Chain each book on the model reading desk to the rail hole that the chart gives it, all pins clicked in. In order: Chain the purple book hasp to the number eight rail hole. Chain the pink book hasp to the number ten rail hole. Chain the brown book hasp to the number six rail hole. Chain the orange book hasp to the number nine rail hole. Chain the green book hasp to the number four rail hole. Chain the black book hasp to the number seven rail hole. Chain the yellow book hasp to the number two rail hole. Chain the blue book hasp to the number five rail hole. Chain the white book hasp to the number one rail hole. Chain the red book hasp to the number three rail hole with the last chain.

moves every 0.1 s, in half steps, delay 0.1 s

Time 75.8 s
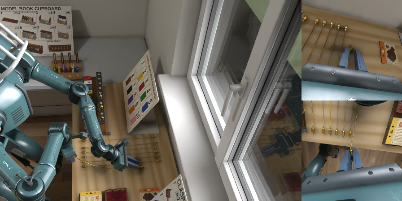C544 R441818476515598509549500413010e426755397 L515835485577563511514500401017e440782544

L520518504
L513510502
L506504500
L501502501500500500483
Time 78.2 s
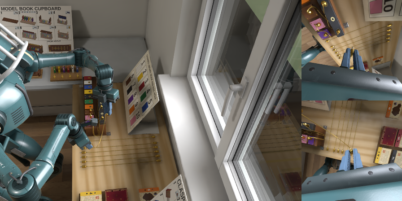C544 R461796479535591523555500416010e422748394 L474795529507597477593486466010e437771598

R525470504 L445474549471470531500
R515482502503498495500 L463482533482480522500
R508492500 L482492516491490511500
L494498505
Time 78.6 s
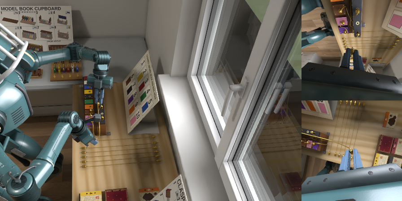C544 R466790480539588526557500418010e422746394 L463790538495592460599500486010e426774612

hold
R500500500
hold
hold
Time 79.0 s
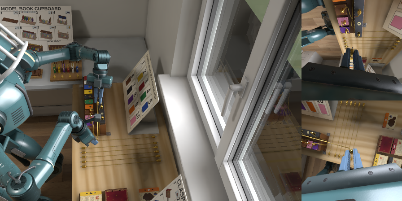C544 R466790480539588526557500418010e422746394 L463790539495591460599500487010e426774613

hold
hold
hold
hold
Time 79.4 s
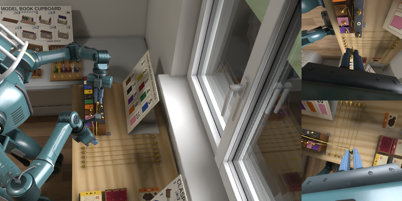C544 R466790480539588526557500417010e422746394 L463790539495591460599500487010e426774613

hold
hold
hold
hold
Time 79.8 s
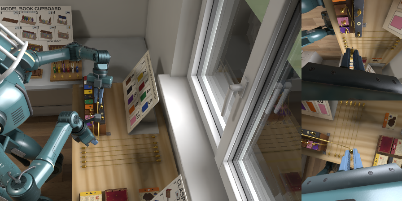C544 R466790480539588526557500418010e422746394 L463790539495591460599500487010e426774613

hold
hold
hold
hold
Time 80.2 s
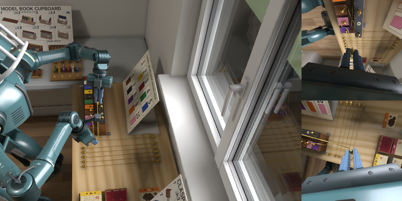C544 R466790480539588526557500418010e422746394 L463790539495591460599500487010e426774613

R500500503
R498506507 L501506504494502503500
R499516514501500499500 L502516511484506503500
R498530528503500495500 L503528521474512504500
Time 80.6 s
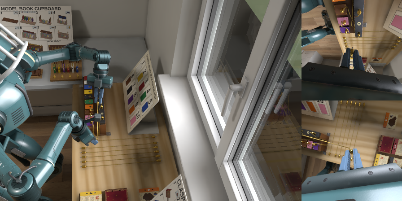C544 R466791481539588527556500417010e423746394 L463791539493590457599501486010e425775613

R496538541505502493500 L503536527467516505500
R493538560506502492500 L504534526470512505500
R487534579508500490500 L505526520478508506500
R483526601508500488500 L502516511
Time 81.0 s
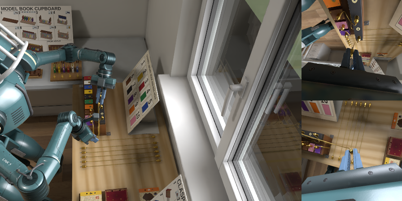C544 R465799491544585529556500417010e428750399 L464798544486579440597500477010e417781619

R478518619508500488500e561508601 L504508507497502500500
R476514629509500489500 L503506506
R475510630509500489500 L503506506
R473512632508500488500 L503506506
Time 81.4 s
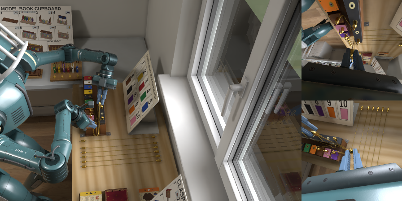C544 R461803516550579534556500417010e440752420 L464800546484577438597500475010e415783619

R473512632508500488500 L503506506
R473512629508500490500 L503508506
R475516622508500490500 L504508504
R477524606 L505514503
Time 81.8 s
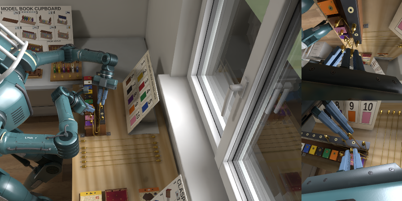C544 R455805544556573538556500417010e445756448 L465801547484577438597500475010e415783620

R481530587502500496500 L504522502
R484532560 L504528502
R487532536 L507530502
R492526518 L506526500
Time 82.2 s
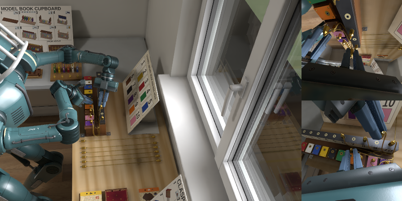C544 R451811560559571539556500417010e443760468 L466806548484577438597500475010e414785619

R495518507 L503518500
R499508501 L501508501
hold
hold
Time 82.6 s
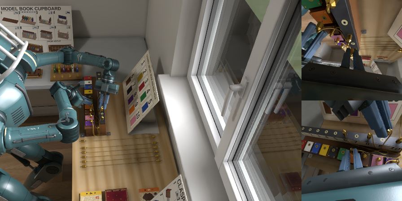C544 R450815562558571539556500417010e442762471 L467809548484577438597500475010e414786619

L500500500
hold
R500500497
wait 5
R500508500501500499500 L500508497499500501500
R499514501503500497500 L500516497
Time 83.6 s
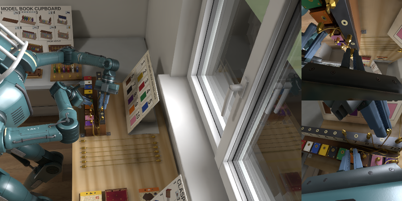C544 R450815562558571539556500417010e442762470 L467809548484577438597500475010e414786619

R499516501 L499518499499500501500
R500512500e499516499 L500514500
R500512500e499516499 L500512500
R500516500e499510501 L500516500
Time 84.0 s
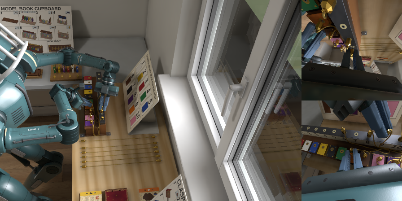C544 R450817562559570540556500417010e442765470 L466812547484576438597500475010e413787619

R500520500 L500520500
R500524500 L500524500500500500500
R501522499 L500522500
R501518499
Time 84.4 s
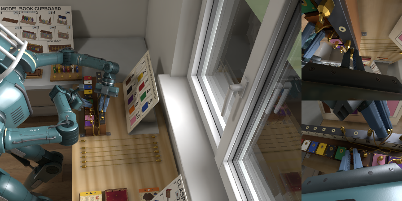C544 R450819562560569541556500417010e441766471 L466814547484576437597499475010e413788619

hold
hold
R501508499 L500508503
R500504500497500503510 L500504503503500500510
R500502500497500503507 L499502501503500500507
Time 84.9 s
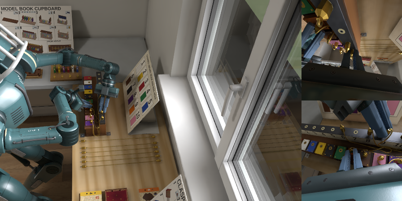C544 R450820562560569541556501417010e441766470 L467815547484576436597500475010e412789619

hold
L500502500
R500498500 L501500501
R497492497 L501492504
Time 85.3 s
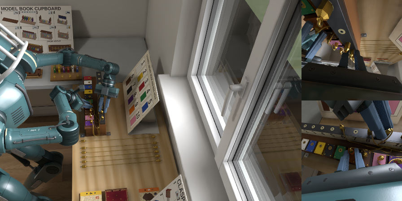C544 R450820562559570540556500417017e441766471 L467815547484576437597500475017e413788619

R493482493 L502482509
R493468480497502508500 L508464509506504495500
R492456464492504518500 L515450508511510488500
R503446441487506533500 L524440497520520477500
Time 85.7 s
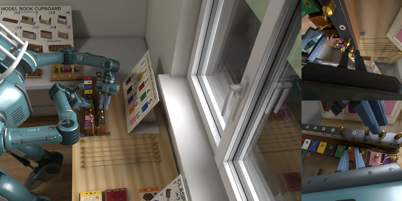C544 R449815559557573538555501416017e442764469 L468809549485578440596498473017e414787619

R513442421482510546500 L535436488530528468500
R519440410477512555500e512474433 L541432480536534462500
R519442405476512560500 L544432477538536458500
R520456396477512561500 L544438477538536458500e552428462
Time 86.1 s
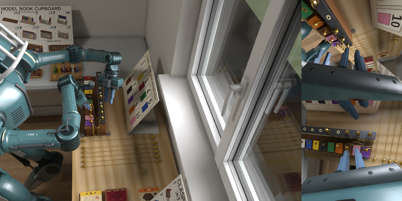C544 R451803542531592523547506412017e445757457 L475796546494592461586485451017e425778612

R519474386477512558500 L544448477536534459500e543428464
R521494376479510554500 L545466481533532462500e532448466
R521510371479510551500 L545486481530530465500e524470467
R521518368479510551500e492498432 L543504482527528467500e518484473
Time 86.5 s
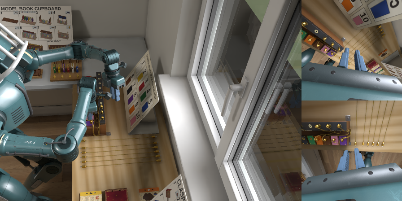C544 R455798518493599507536509407017e445756444 L485786542515598484565479427017e434765604

R521518368479510551500e491472439 L543510482527526467500e514488479
R519520375479510548500e488462451 L543510482527526467500
R517532388481510544500e494474476 L543510482529526469500
R513558419482510540500e501504501 L543510482527526470500
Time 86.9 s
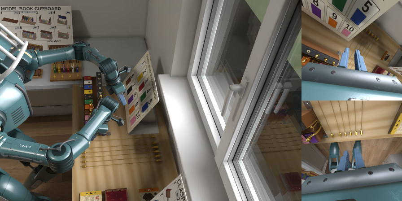C544 R459803491458591495526507404017e443753431 L494788538535594499544482412017e437762599

R507584451484508536500e507532526 L543510482526526469500
R500604479487506530500e510558544 L542506481526526469500
R497610494489506526500 L538506482526524472500
R496588501492504518500 L529504485518518478500
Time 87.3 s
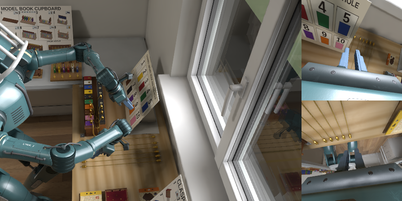C544 R460821481436576489519503402017e444758434 L503790535555583508524494403017e439761595

R496558501494502511500 L519504491511512485500
R497526500
R500510500 L501500499
L500500500500500500500
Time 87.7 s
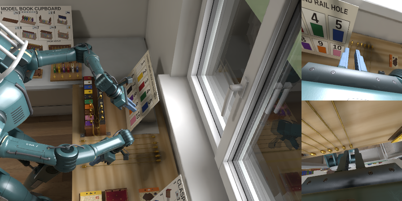C544 R460831481430571488518500402017e444768442 L506791533563577509516499401017e440761594

hold
hold
hold
R496504498
R490508498
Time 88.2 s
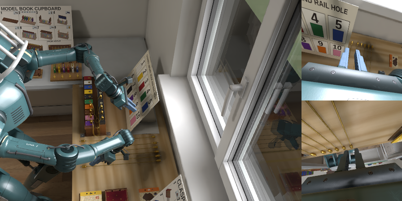C544 R460832481431571488518500402017e444768442 L506791533563577509516499401017e440761594

R483516496
R478522496
R475524496499502501500
R475524496
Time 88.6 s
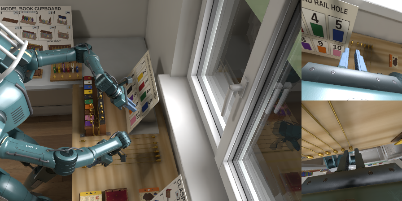C544 R456835481431571488518500402017e444770439 L506791533563577509516499401017e440761594

R480518496
R487512498
hold
R497502500500500500483
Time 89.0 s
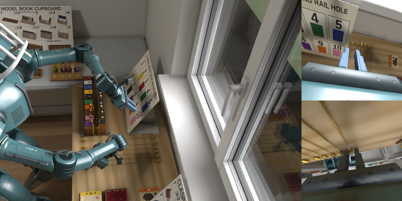C544 R452839480430571488517500401017e443771436 L506791533563577509516499401017e440761594

R500500500
hold
hold
R500498500
R500494500501500499500
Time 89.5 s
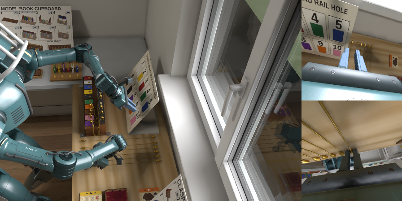C544 R452839480430571488517500401010e443772436 L506791533563577509516499401017e440761594

R497486500502498496500
R493476501505496485500
R487468501510490472500 L500502497
R479464500515486457500e490438431 L501508486
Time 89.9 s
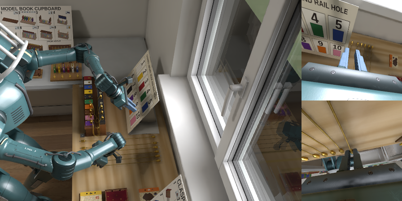C544 R451836480434574488518501402010e443769433 L507791533563577509516499401017e440761594

R473464503518482446500 L502516469501500499500
R470462503520478439500 L505530442500500497500
R469458504523478436500 L506544417502500496500
R470458505522478437500 L507556400502500496500
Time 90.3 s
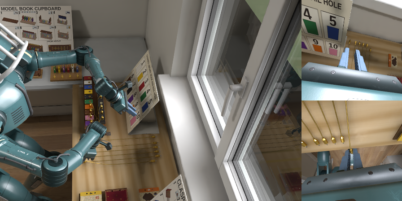C544 R446828481468594492532503405010e439756417 L507794526564576510516499401017e442762588

R470458505520478442500 L506558393500502494500
R477468504517484456500 L506558393
R484478503511490471500 L506558393500500494500
R493490501506494486500 L506564405500500492500
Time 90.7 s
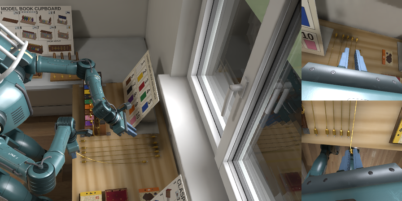C544 R441820482509599506546501411010e432748406 L509806505566574510515500401017e446768569

L505572425502502490500
R500500500 L505580461502502487500
L503586492501504483500
L502574509502504485500
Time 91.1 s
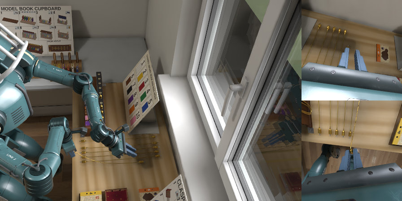C544 R440818482515598509549501413010e431747404 L510821489571570511515500401017e444775552

L502550511501502489500
L501524504500500494500
L500510503
hold
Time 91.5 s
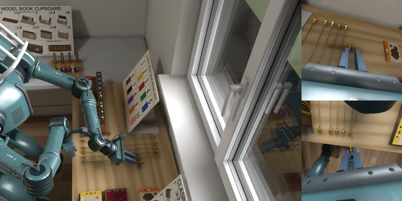C544 R440818482515598509549500413010e431748404 L510832491577563511514500401017e442782553

hold
L504502504
L511504506
L519508510
L525514510500498500500
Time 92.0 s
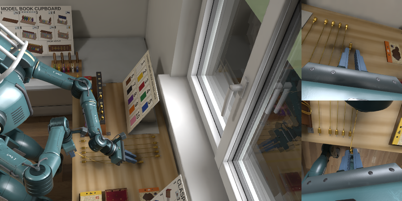C544 R440818482515598509549500413010e431748404 L511833491577563511514500401017e442782553

L528518510
L525520507
L520516504
L513512502
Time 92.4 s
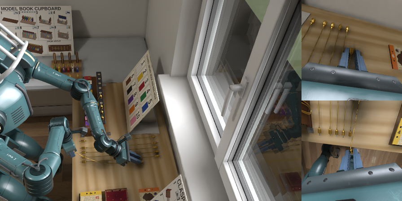C544 R440818482515598509549500413010e431748404 L517836493577563512515500401017e441783551

hold
L501502501500500500483
L500500500
hold
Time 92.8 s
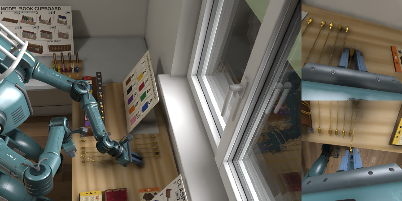C544 R440818482515598509549500413010e431748404 L518838494577563512515500401014e441784550

hold
R500498500
R501488501500500497500 L497492500
R501476501 L493480501499498501500
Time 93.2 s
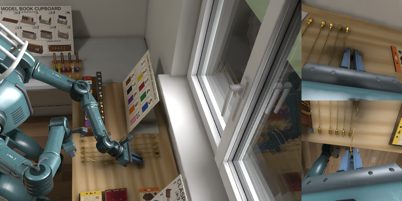C544 R440818482515598509549500413010e431747404 L518838494577563512515500401010e441784550

R501456501502498496500 L485456513493492507500
R501438504503498495500 L477434526485484513500
R503428506505498493500 L471410540478476523500e518454553
R503424506505496493500 L463394549470468530500
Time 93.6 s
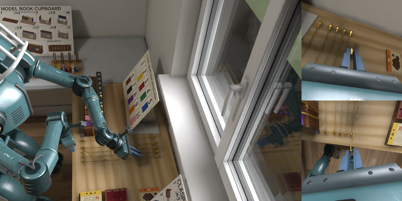C544 R440808483519598511550500413010e429743403 L514827497571569512523494403010e443780556

R503422506505496493500e481458490 L460384555468464534500
R503424506505498493500 L459384559467462535500
R505428509505498493500 L457388560467462535500
R511436515505498493500 L453398564467462535500
